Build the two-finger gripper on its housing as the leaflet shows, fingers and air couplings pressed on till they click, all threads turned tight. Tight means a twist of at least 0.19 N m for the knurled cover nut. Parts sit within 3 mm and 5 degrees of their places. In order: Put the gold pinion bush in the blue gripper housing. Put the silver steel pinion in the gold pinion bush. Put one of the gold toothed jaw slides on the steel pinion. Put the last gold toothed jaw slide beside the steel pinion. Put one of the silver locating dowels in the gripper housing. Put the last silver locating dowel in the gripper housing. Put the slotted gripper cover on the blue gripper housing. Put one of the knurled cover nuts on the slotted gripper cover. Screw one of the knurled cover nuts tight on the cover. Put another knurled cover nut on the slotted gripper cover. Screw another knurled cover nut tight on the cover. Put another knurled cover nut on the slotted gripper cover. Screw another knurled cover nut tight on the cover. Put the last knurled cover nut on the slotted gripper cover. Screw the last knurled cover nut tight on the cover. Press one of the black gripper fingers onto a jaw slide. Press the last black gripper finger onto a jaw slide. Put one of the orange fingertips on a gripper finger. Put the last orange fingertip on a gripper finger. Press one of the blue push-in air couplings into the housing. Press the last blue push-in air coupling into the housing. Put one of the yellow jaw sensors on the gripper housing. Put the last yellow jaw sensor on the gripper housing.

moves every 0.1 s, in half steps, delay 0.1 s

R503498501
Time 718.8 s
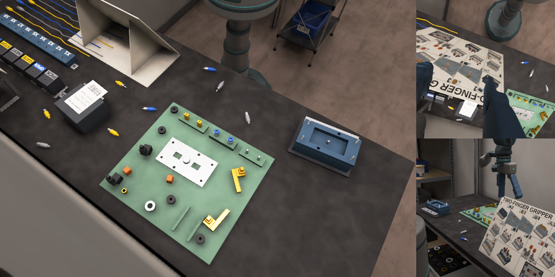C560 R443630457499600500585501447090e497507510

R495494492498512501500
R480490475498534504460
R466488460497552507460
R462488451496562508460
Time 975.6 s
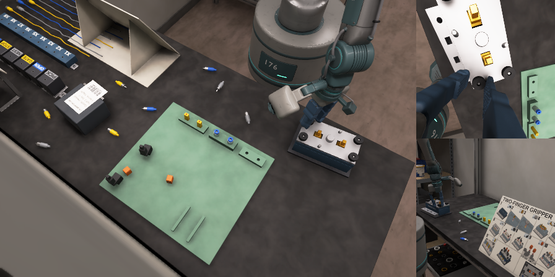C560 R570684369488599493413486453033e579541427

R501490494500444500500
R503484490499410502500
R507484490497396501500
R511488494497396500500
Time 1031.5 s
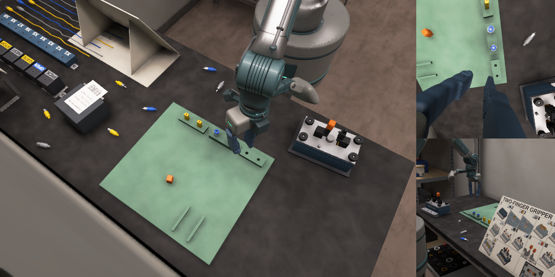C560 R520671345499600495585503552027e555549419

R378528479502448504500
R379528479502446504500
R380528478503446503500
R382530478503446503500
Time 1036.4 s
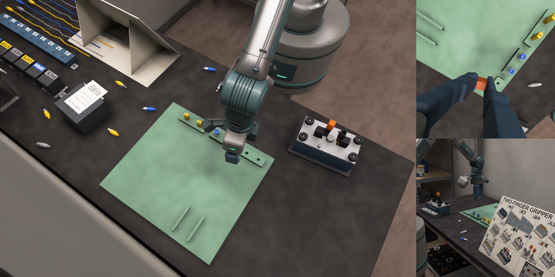C560 R518675343499600500531500595017e552555413

R629462525501508497500
R628462524501506497500
R627462525501506497500
R627462523501508497500
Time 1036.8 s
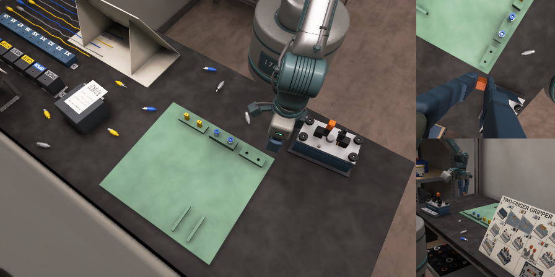C560 R544668347499600500536500593017e566546421

R628460524501508497500
R629462524501508497500
R627466525501508497500
R618482523501508497500
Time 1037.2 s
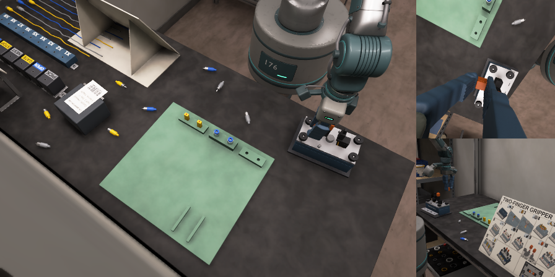C560 R570660352499600500541500591017e577540429

R602500520501506497500
R564522513
R528536506501502497500
R505530502
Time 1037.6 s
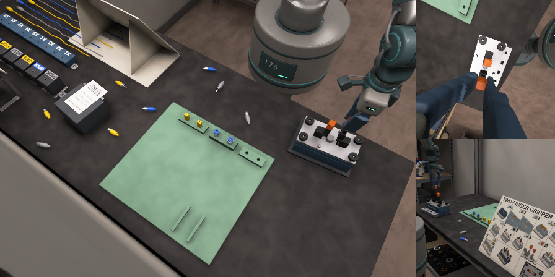C560 R590660355499600501545500589017e584539431

hold
R499498503500500500500
R500496504
hold
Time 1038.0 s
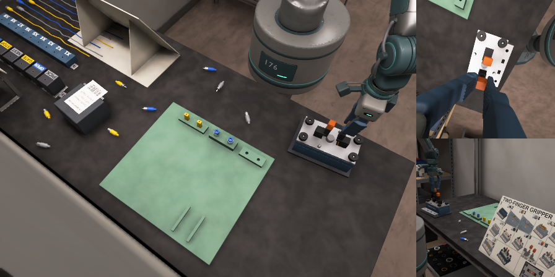C560 R591664355500600501546499589017e585540429

R499500503
R497504504
R497506504
R499506503
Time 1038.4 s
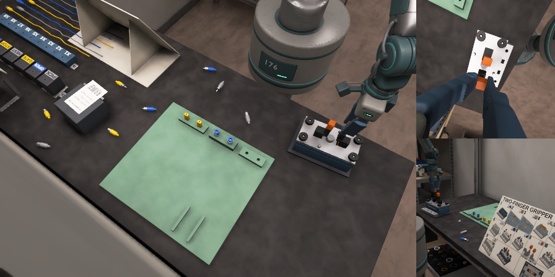C560 R591665355500600502546498589017e585541428

R499508503
R499508503
R499508503
R499508503
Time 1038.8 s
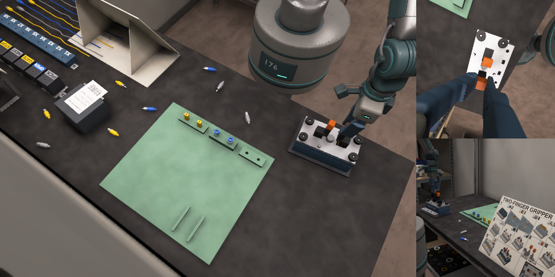C560 R591667355500600502546499589017e585541427

R499508503
R499506503
R499506503
R499506503
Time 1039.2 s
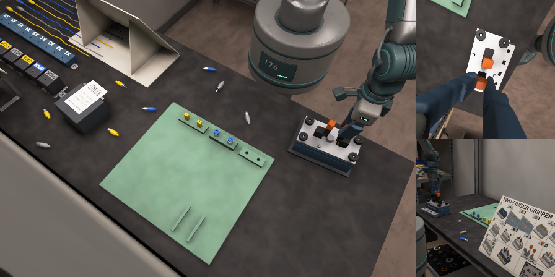C560 R591669355500600502546498589017e585542426

R499504503
hold
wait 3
R497498504
R496496505
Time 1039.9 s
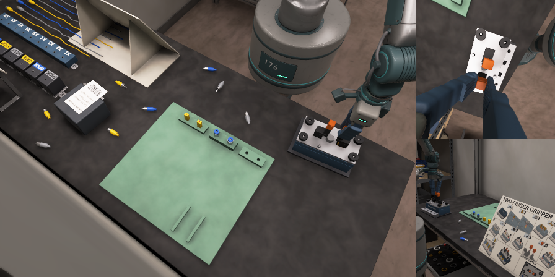C560 R591670355500600502546499589017e585542425

hold
hold
hold
R499498503500498500510
R499498503500498500505
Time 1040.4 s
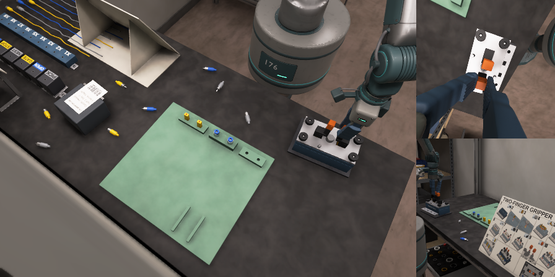C560 R591670356500600502546498589017e585542425

hold
hold
R500496504
hold
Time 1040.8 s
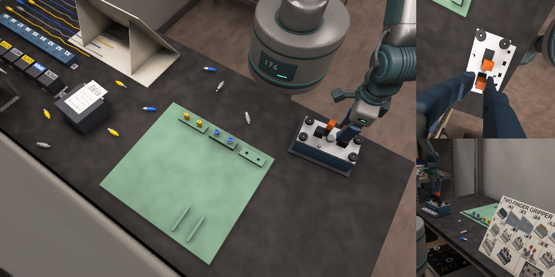C560 R590670356500600502545498589022e585542425

R500484504
R502464504
R489446505499506498503
R466440508499516498500
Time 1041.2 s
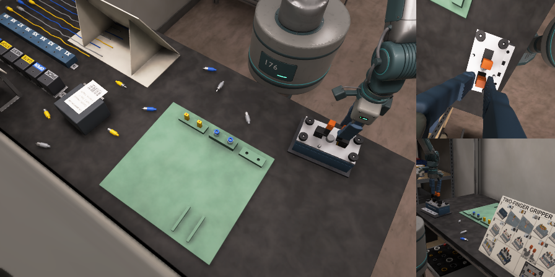C560 R591667356500600502545498589022e585541427

R431456511500528496500
R402484517500538496500
R384508521501542494500
R379518523502544496500
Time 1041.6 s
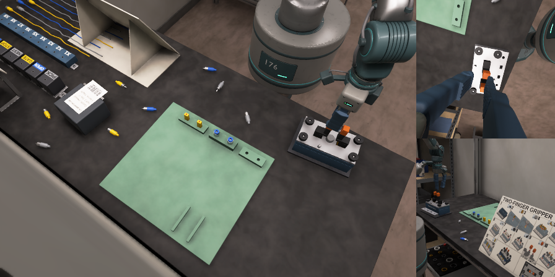C560 R579659358503600501560497580025e579538434

R379522521502544496500
R379524521501542496500
R380524523502542497500
R380524521502542497500
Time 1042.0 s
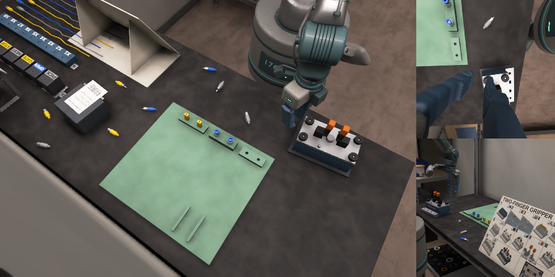C560 R554663362508600501581493558025e569539433

R381526520504544497500
R381530520503544497500
R382538521503542497500
R385546521503542497500
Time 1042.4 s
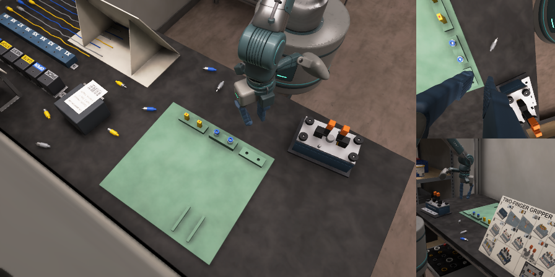C560 R530669366512599500594489531025e556543430

R399554518505540497500
R420562514504536498500
R448562508504528498500
R476556505502520500500
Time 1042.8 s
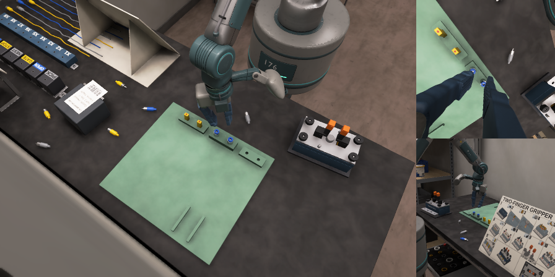C560 R509680369515599499599485503025e542551425

R494540502
R502518502500504502500
hold
hold
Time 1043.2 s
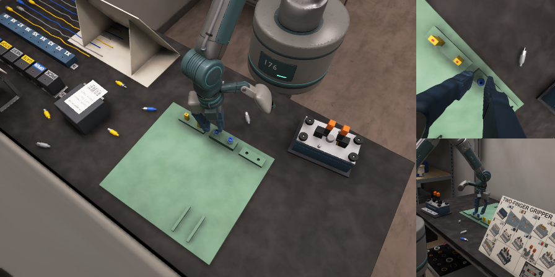C560 R506689370516599499599484494025e537556422

R500498502
hold
R502498502
hold
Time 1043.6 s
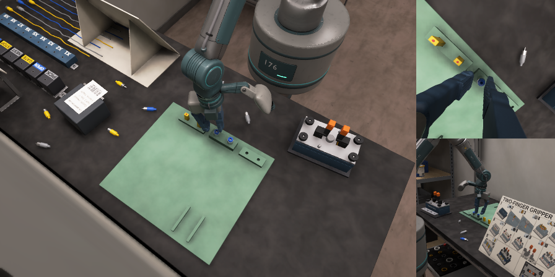C560 R505689370516599499599484493025e537556422

R504498499
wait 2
R500498502
R502500502
R506506499
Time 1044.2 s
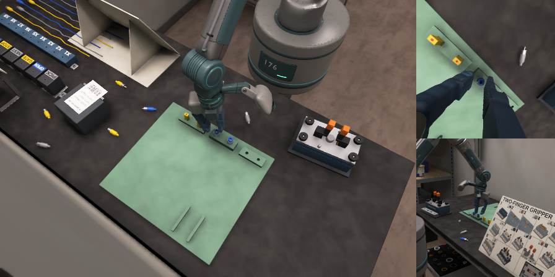C560 R506689370516599499599484493025e537556421

R512514496498498502500
R510524497
R506528497
R500522500
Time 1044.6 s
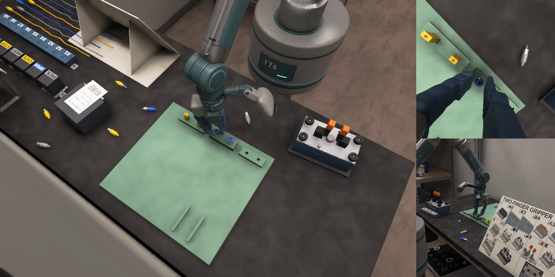C560 R507692369515599498599485494025e537557420

R496512502
hold
R500498502
hold
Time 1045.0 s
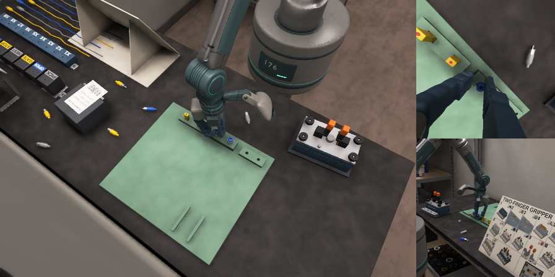C560 R506695369515599498599485494025e536559418

R502498500500500500475
hold
hold
hold
hold
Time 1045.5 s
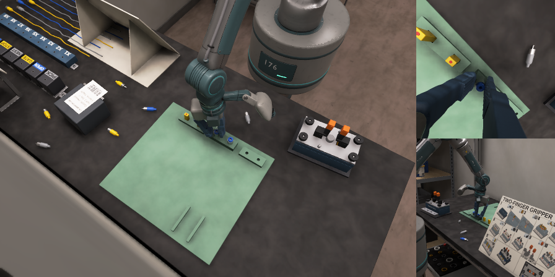C560 R507695369515599498599485494017e536559418

hold
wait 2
R500478502
R504456502
R519432504500504500500
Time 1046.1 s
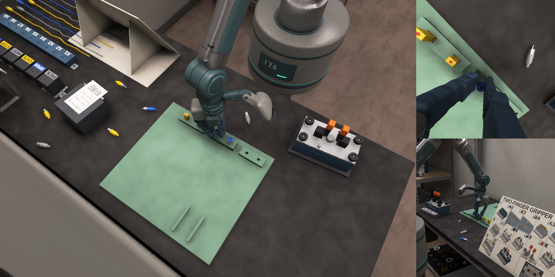C560 R506694369515599498599485494016e536559419

R541424507500506500500
R576430512500510500500
R608446519502512500500
R627460522502512500500
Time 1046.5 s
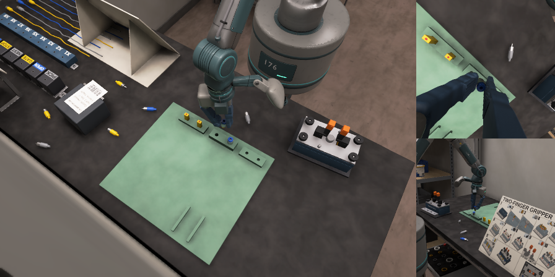C560 R514681370514599497598486490016e545549426

R632468520500512500500
R633470520500512498500
R632472521502514498500
R632474518501514498500
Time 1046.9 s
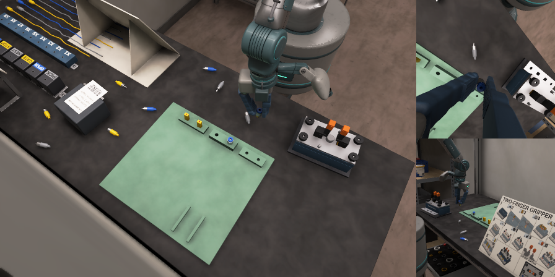C560 R540674374513599496597487481016e560540434

R634478512499514498500
R636484506499512498500
R635492501499512498500
R634504488501514496500
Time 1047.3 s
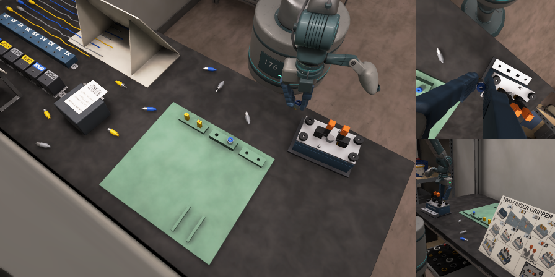C560 R567670376512599496595487472016e573535441

R630516476499514496500
R622532461498514496500
R614546452499512498500
R597560452499512498500
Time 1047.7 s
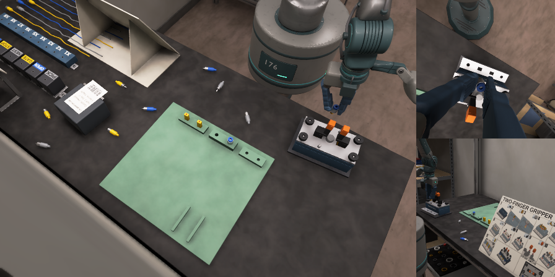C560 R593673371511599494592487463016e583537436

R576566460499510498500
R544562477498508496500
R518554490
R503532498
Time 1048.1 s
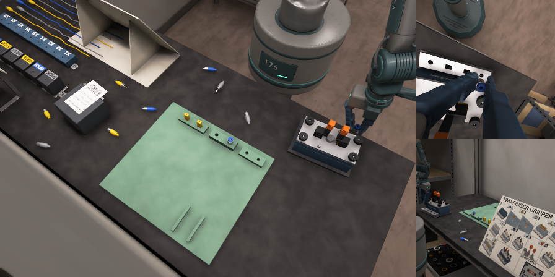C560 R609686363511599494589487456016e591545422

hold
hold
R499498503
hold
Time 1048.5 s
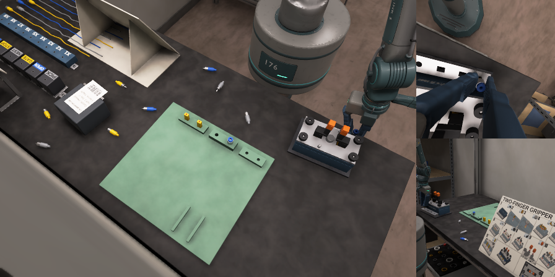C560 R610690363512599494589486456016e592547419

R498502501498500497500
R498506501497500495500
R498508501
R499508503
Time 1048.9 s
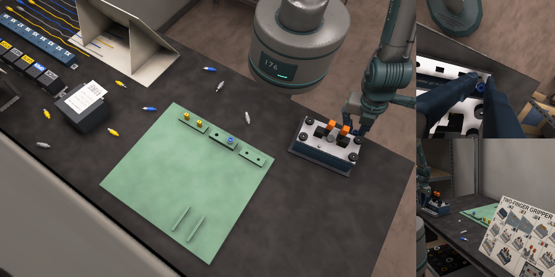C560 R610691362514599493588484456016e591547418

R500510504
R500510504
hold
hold
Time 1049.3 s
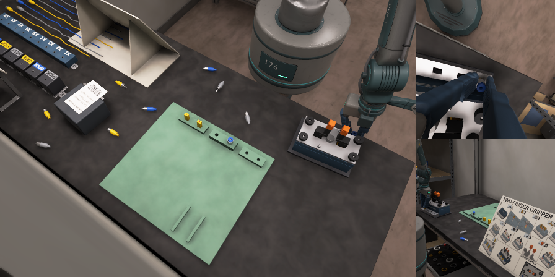C560 R610693362515599492588483456016e592548417

hold
R499504503
R499508503
R499510503
R500510504
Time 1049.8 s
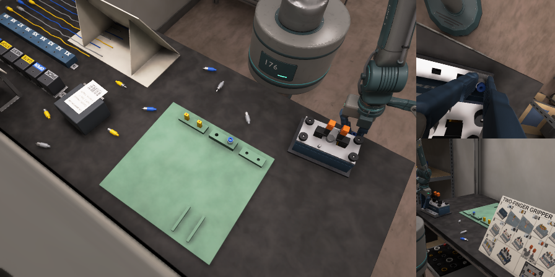C560 R610694362515599492588483456016e592549416

R499512505
R499514505
R499516505500500500500
R500518504
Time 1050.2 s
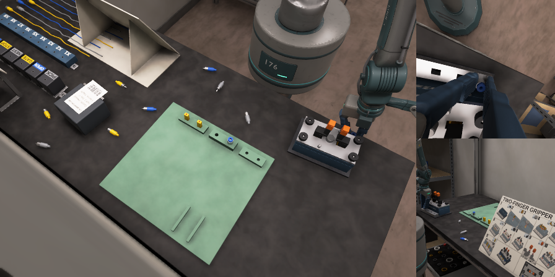C560 R610694362515599492588483456016e592549416

hold
hold
R499506503
R499502503
R499498503
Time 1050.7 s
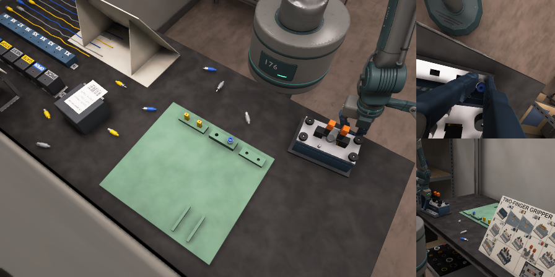C560 R610695362514599492588484456016e592550415

R499496503
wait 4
R499494503
hold
hold
R499496503
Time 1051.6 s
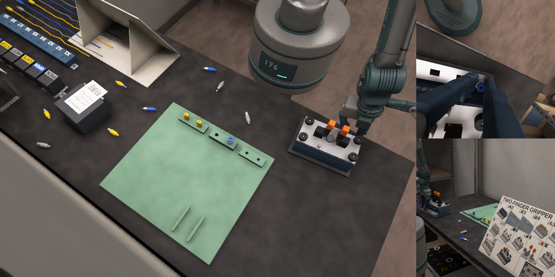C560 R610695362514599492588484456016e592549415

R498500504500500500510
R498500504500500500505
hold
hold
hold
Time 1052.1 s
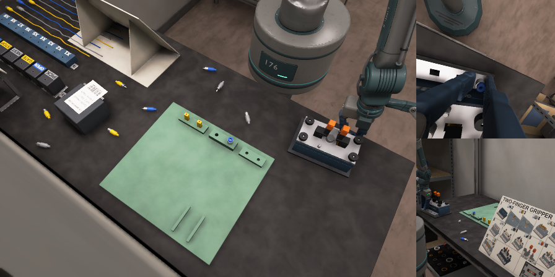C560 R610695362515599492588483456021e592549415

R499498503
R499494503
R499474503
R499448503
R499418503499502498500
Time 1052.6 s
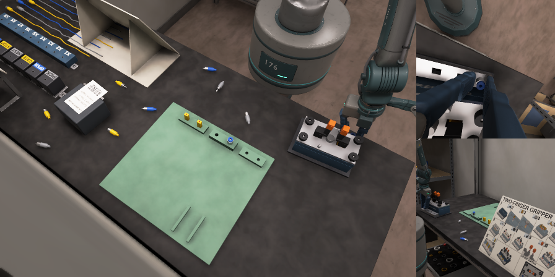C560 R610692362514599492588484456021e592549416

R493400504500504500503
R465394512500506500500
R435402521500510500500
R403424530500512500500
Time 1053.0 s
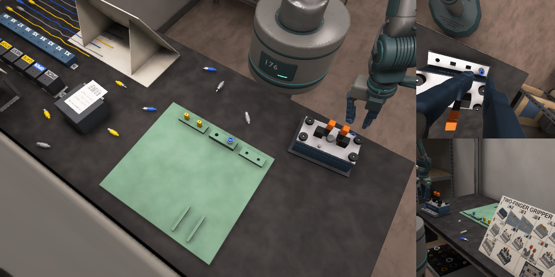C560 R605673364514599491587483453024e588540430

R384448535501514502500
R374468533501514502500
R372480531501514502500
R369492522501512502500
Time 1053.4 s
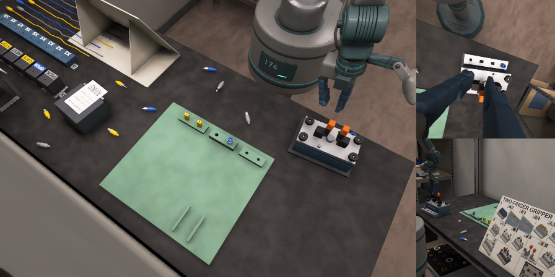C560 R582663370514598490582483445024e579534444

R366502515501512502500
R365516500503514503500
R367526491503514503500
R374538477500514503500
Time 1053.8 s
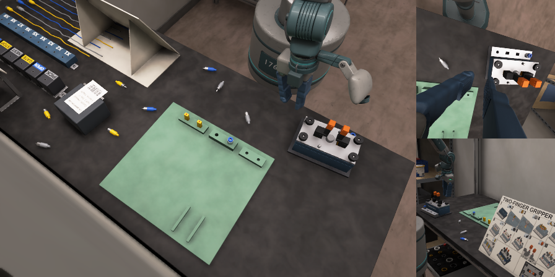C560 R556664372513599489576483438024e571534444

R376546469500514503500
R380552465500514503500
R385556462500512503500
R399562468500512503500
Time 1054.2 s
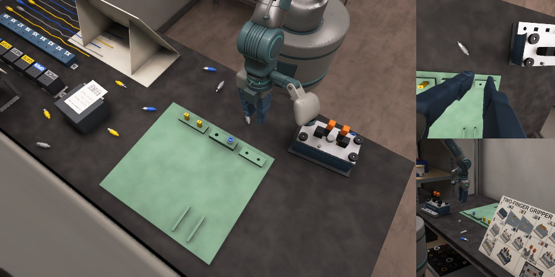C560 R531673365512599489570483431024e558541433

R417566473499512504500
R449562483497508503500
R475552493497504503500
R493532499499502502500
